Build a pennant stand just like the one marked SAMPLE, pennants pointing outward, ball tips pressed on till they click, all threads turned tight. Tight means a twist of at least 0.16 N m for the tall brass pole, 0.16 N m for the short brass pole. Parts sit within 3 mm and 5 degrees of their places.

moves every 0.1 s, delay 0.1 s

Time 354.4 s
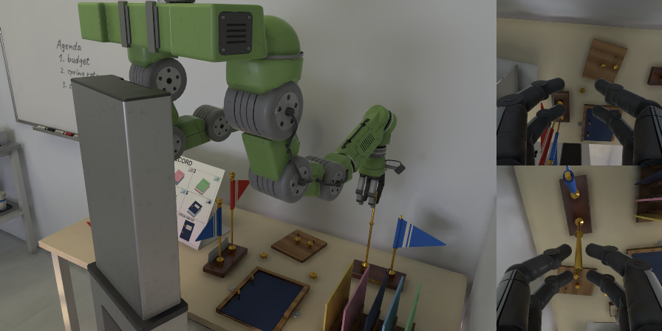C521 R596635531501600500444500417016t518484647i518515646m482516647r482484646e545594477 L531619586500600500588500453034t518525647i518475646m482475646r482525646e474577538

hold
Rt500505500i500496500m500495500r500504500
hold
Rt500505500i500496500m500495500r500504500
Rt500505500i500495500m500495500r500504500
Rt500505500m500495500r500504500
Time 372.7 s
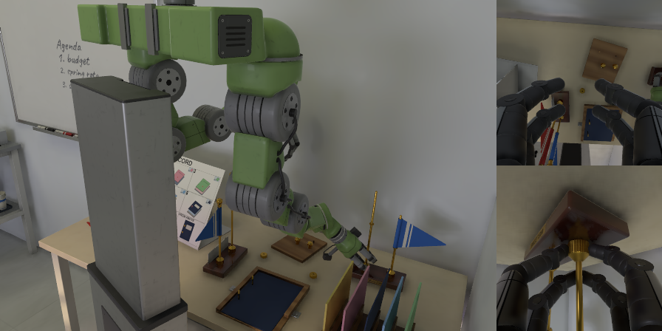C521 R601689529571569510486500599019t519483646i518517646m482505645r482495645e523609463 L530618586500600500588500453034t518525647i518475646m482475646r482525646e474577538

R500498500501514499500
R500498500500513499500
R500498500500511500500
R500498499500508500500
hold
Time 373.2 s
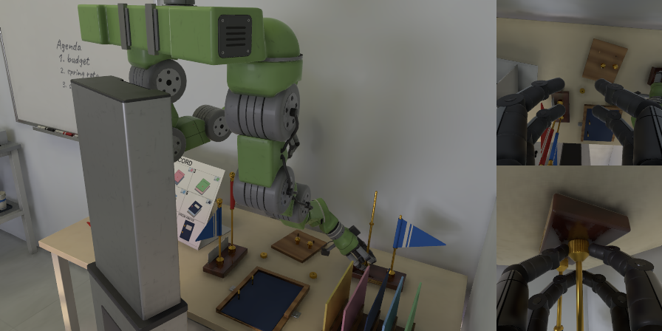C521 R601689529572569495507500600019t519482646i518517646m482505645r482495645e525607472 L531619586500600500588500453034t518525647i518475646m482475646r482525646e474577538

hold
Rt499524489i501466482m500470480r500529481
Rt499526487i501463479m500467477r500532478
Ri501463479
R500498500500502500500t500526487i501463479
R500498499500505500500i501463479
R500498499501508500500
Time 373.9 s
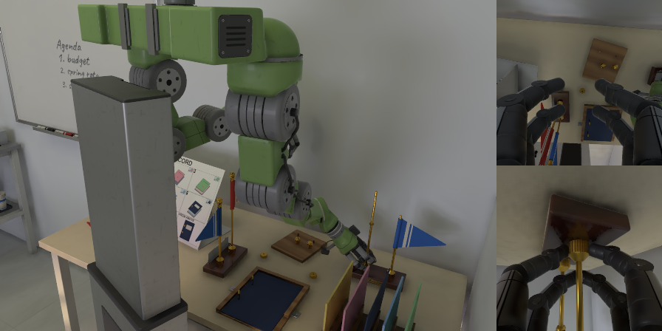C521 R601690529572569492511500599019t518482646i518517646m482505645r482495645e526606474 L530619586500600500588500453034t518525647i518475646m482475646r482525646e474577538

R500498499501510500500
R500498499500512500500
R500498499500512500500i501463479e511492523 Le501499501
R500498499500510500500i501463479
R500498499500507500500i501463479
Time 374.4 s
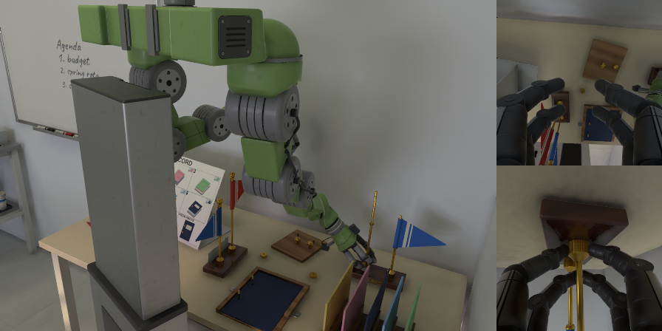C521 R601690528569569480529499596019t519482646i518517646m482505645r482495645e529603482 L530619586500600500588500453034t518525647i518475646m482475646r482525646e474577538

Ri501463479
Ri501463479
Ri501463479
Ri501463479
Rt500520491i501471485m500474484r500525484
Rt500507498i500489497m500491496r500509496
Rt500499500i500501500m500501500r500499500
Rt500499500i500501500m500501500r500499500
Rt500499500i500502500m500501500r500499500
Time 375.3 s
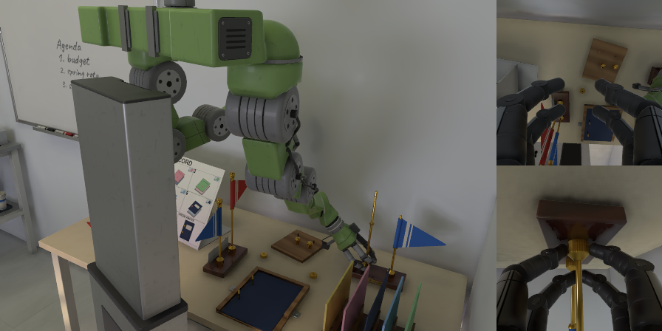C521 R601689528568569476533500594023t519480647i518519647m482506646r482493646e531602486 L530619586500600500588500453034t518525647i518475646m482475646r482525646e474577537

Rt500499499i500502499m500501499r500499499
Rt500495500i500505500m500507500r500493500
Rt500491500i500507500m500515501r500485501
Rt500493500i500505500m500515501r500485501
Rt500498500i500501500m500511501r500489501
Rt500503500m500506500
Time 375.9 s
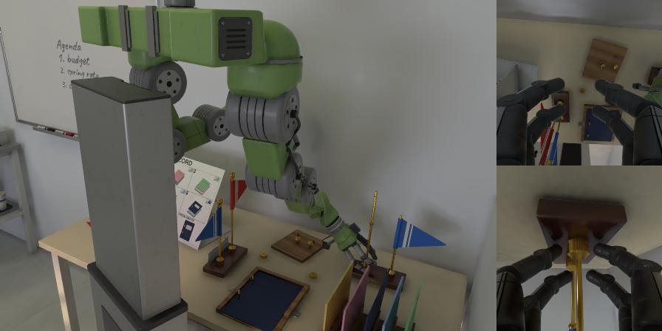C521 R602689528568569476533499594038t519472647i518525647m482519646r482481646e531602486 L531619586500600500588500453034t518525647i518475646m482475646r482525646e474577538

Rt500504500
hold
Rr500499500
R500499499500499500500
R500499499500496500500
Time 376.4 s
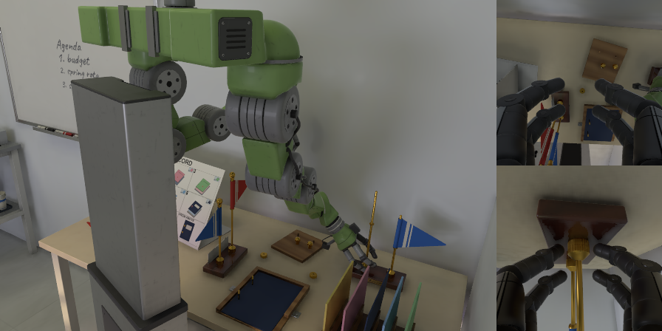C521 R601689528568569476533500594033t519475646i518524646m482524647r482476647e531602486 L531619586500600500588500453034t518525647i518475646m482475646r482525646e474577538

R499499499500491500500
R498500498500484500500
R499500498500479500500e484518462
R500500497500476500500
R500499498500475500500
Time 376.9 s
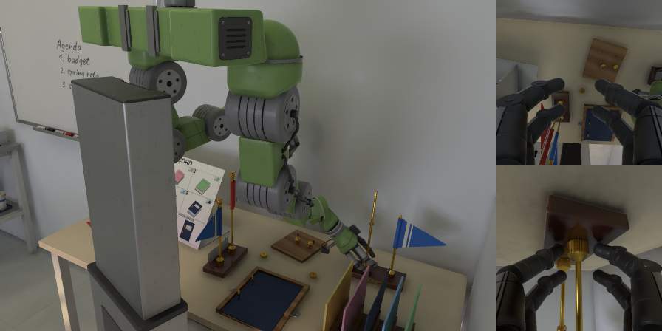C521 R601689529572570494509500600033t519475646i518524646m482525647r482475647e526607475 L530618586500600500588500453034t518525647i518475646m482475646r482525646e474577537

R500500499500475500500
R500499499501477499500
R500499499501481499500
R499499499500486499500
hold
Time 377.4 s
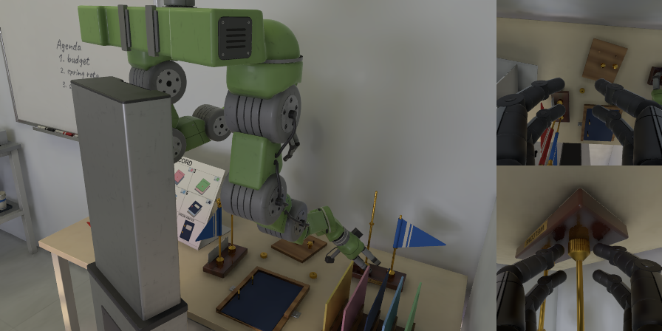C521 R602689529569569522470500595033t519476646i518524646m482525647r482475647e521611458 L531619586500600500588500453034t518525647i518475646m482475646r482525646e474577538

hold
hold
hold
R500500500t500502500i500498500m500497500r500503500
Rt500505500i500495500m500495500r500505500
hold
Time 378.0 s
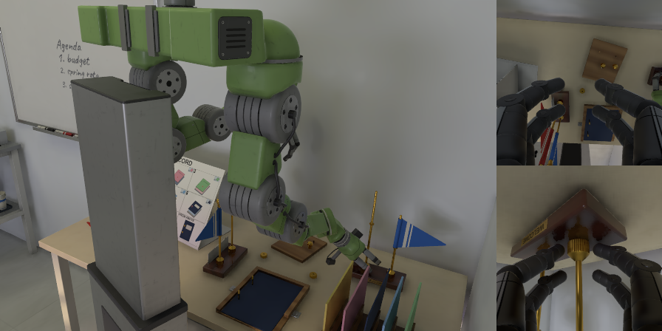C521 R602689530568569524467500594031t519477646i518524646m482523647r482477647e521611457 L531619586500600500588500453034t518525647i518475646m482475646r482525646e474577538

Rt500504500i500495500m500495500r500505500
Rt500505500i500495500m500495500r500505500
Rt500499500i500495500m500495500r500505500
Rt500499500i500501500m500495500r500505500
Ri500501500m500495500r500505500
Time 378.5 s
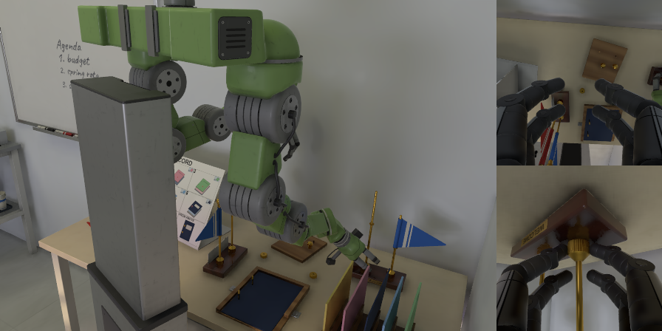C521 R602689530568569524467500594023t519480647i518519647m482516647r482484647e521611457 L531619586500600500588500453034t518525647i518475646m482475646r482525646e474577538

R500500499500499500500m500495500r500505500
Rm500495500r500505500
Rm500495500r500505500
Rm500495500r500505500
Rm500495500r500505500
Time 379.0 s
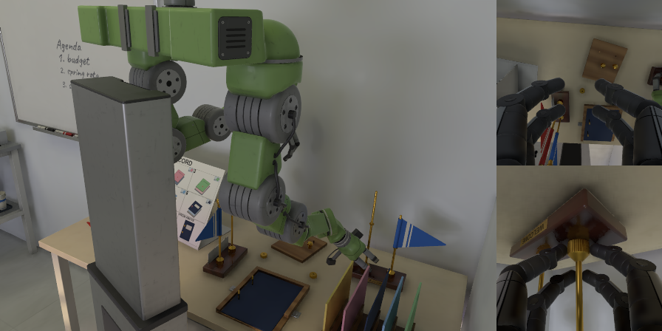C521 R602689530568569524466500594025t519479647i518520647m482509647r482491647e521611457 L531619586500600500588500453034t518525647i518475646m482475646r482525646e474577538

Rt500505498i500492497m500494497r500506497
Rt500513495i500482493m500485492r500515492
Rt500514495i500480492m500483490r500517490
Rm500484492r500516492
Ri500481493m500484492r500516492
Rt500513495i500480492m500483491r500517491
Rt500514495i500479492m500482491r500518491
Ri500478491m500481490r500519490
Rt500515494
Rt500516494i500477490m500480489r500520489
Ri500476490r500521489
Rt500517493m500479488r500521488
Ri500475489m500478487r500522487
Rt500518492i500474488m500477486r500523486
Ri500473488m500476486r500524486
Rt500519492i500472487
Rm500475485r500525485
Rt500520491i500471486
Rm500474484r500526484
Rt500521490i500469485m500473483r500527483
Ri500469484
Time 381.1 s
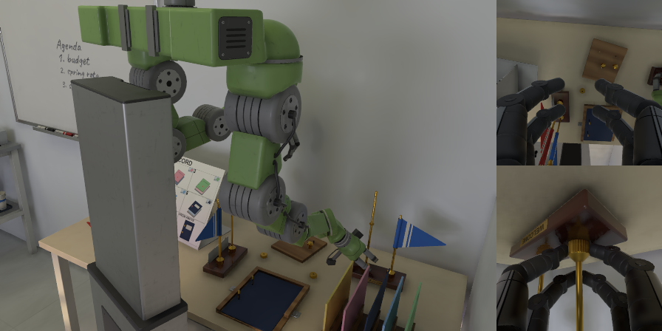C521 R602690530568569524466500594019t519482646i518517646m482505645r482495645e521611457 L531619586500600500588500453034t518525647i518475646m482475646r482525646e474577538

Rt500522490i500468484m500472482r500528482
Ri500468483m500471481r500529481
Rt500523489i500467483
Ri500466482m500470480r500530480
Rt500524489
R499499499500501500500t500524488i500465481m500469479r500531479
R499499499500503500500t500525488i500464480m500468478r500532478
R499498500500505500500t500525487
R499498500500507500500
R499498499501510500500
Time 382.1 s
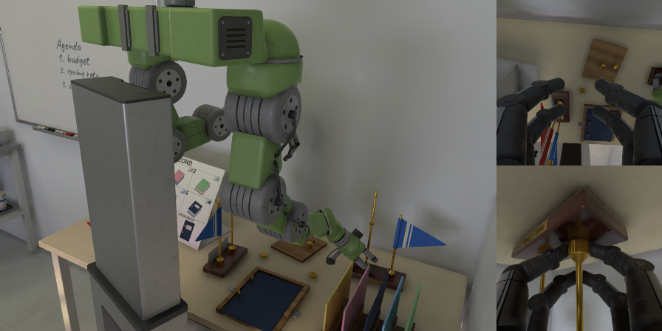C521 R602690530569569522470500595019t519483646i518517646m482505645r482495645e521611458 L531619586500600500588500453034t518525647i518475646m482475646r482525646e474577538

R499498499501512500500
R499498500500511500500
R499498500500509500500
R499498500500507500500
hold
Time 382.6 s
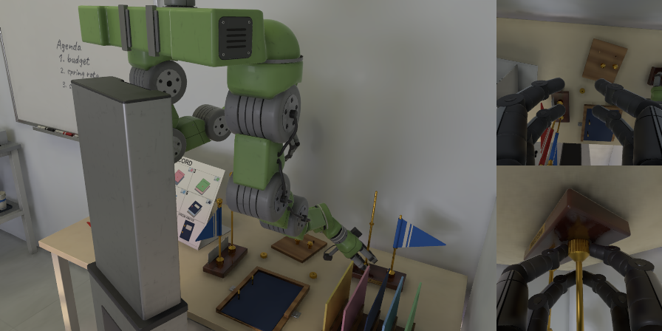C521 R602690529572569510487500599019t519483646i518517646m482505645r482495645e523611463 L531619586500600500588500453034t518525647i518475646m482475646r482525646e474577537

hold
hold
R499498500500502500500
R499498500500505500500
R499498500500508500500
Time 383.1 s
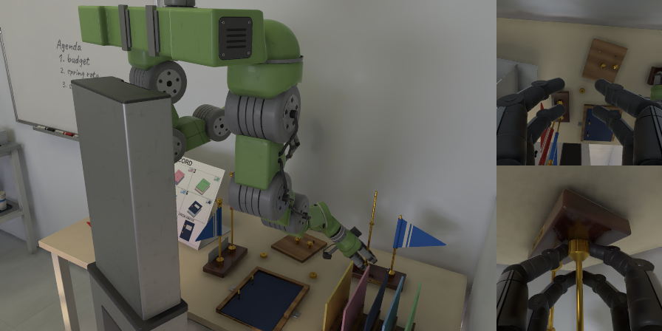C521 R602690529572569506492500600019t519483646i518517646m482505645r482495645e523610465 L531618586500600500588500453034t518525647i518475646m482475646r482525646e474577538

R499498500501510500500
R499498500501512500500
R499498500500512500500
R499498500500509500500
R499498500500506500500
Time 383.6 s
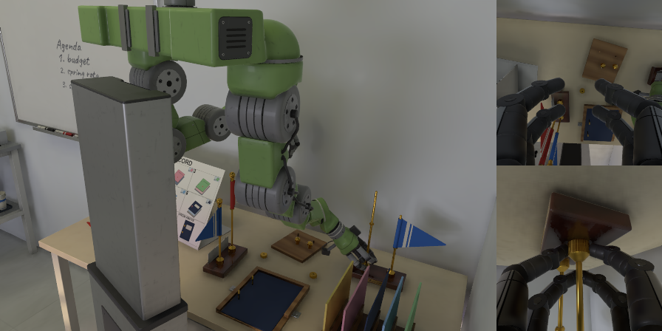C521 R602690529572569493510500599019t519483646i518517646m482505645r482495645e526608473 L531619586500600500588500453034t518525647i518475646m482475646r482525646e474577538

R499498500500504500500
hold
hold
R499498500501502501500
R499498500501504501500
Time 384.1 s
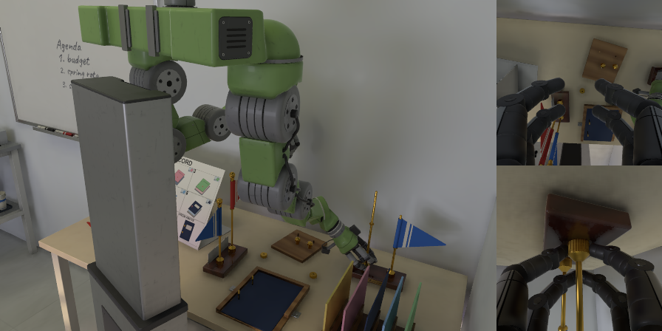C521 R602690528572569489515500599019t519483646i518517646m482505645r482495645e527607476 L531619586500600500588500453034t518525647i518475646m482475646r482525646e474577537

R499498500500508500500
R499498500500510500500
R499498500500512500500
R499498500500512500500
R499498500500509500500
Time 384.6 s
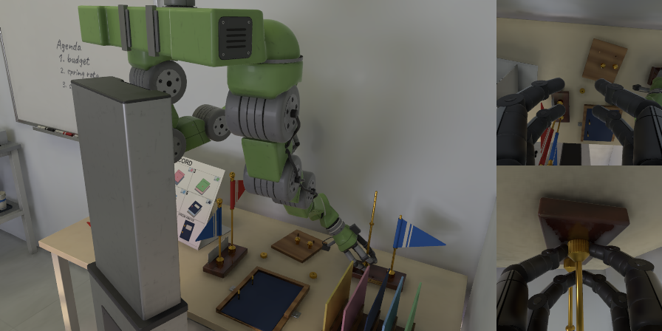C521 R602690528569569478530500595019t519483646i518517646m482505645r482495645e530604483 L531619586500600500588500453034t518525647i518475646m482475646r482525646e474577537

R499498500501506500500
R499498500501504500500
hold
hold
hold
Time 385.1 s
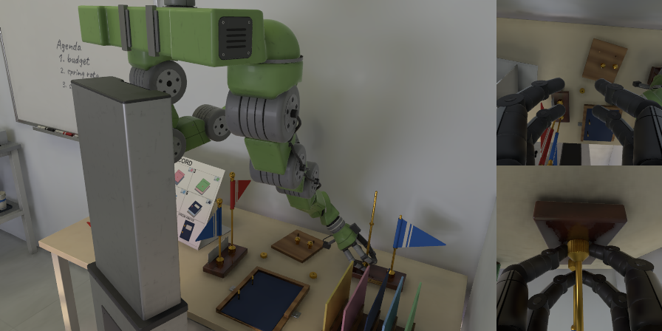C521 R602690528567569472538500592019t519482646i518517646m482505645r482495645e533600490 L531619586500600500588500453034t518525647i518475646m482475646r482525646e474577537

Rt500514495i500480492m500482491r500518491
Rt500501500i500499500m500499500r500501500
Rt500499500i500501500m500501500r500499500
R499498499t500499500i500502500m500501500r500499500
Rt500499499i500502499m500501499r500499499
Rt500499499i500503500m500502499r500498499
Rt500493499i500507500m500512500r500488500
Rt500492500i500505501m500516501r500484501
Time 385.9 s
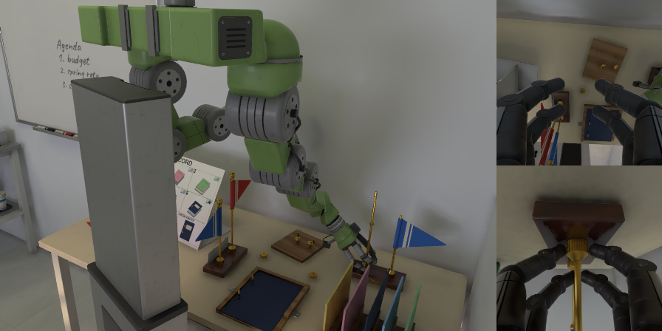C521 R602689528567569473538500592026t519478646i518520646m482508645r482492645e533600490 L531619586500600500588500453034t518525647i518475646m482475646r482525646e474577538

Rt500495500r500486501
Rt500500501m500508501
Rt500503501
Rt500504500m500502500r500498500
Rt500503500
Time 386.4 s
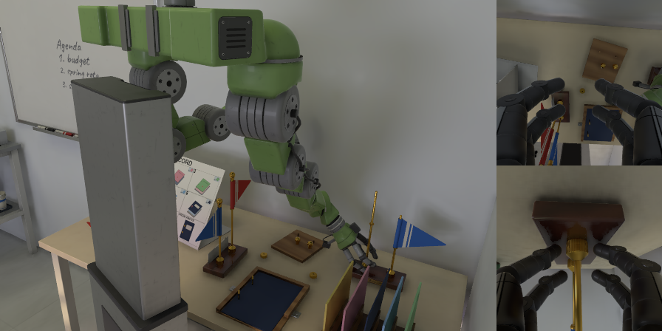C521 R602690528567569473538500592036t519473647i518525647m482523647r482477646e533600490 L530619586500600500588500453034t518525647i518475646m482475646r482525646e474577537

hold
R499499499500497500500e497506493
R499499499500493500500e492513483
R499500497500486500500
R499499497500480500500
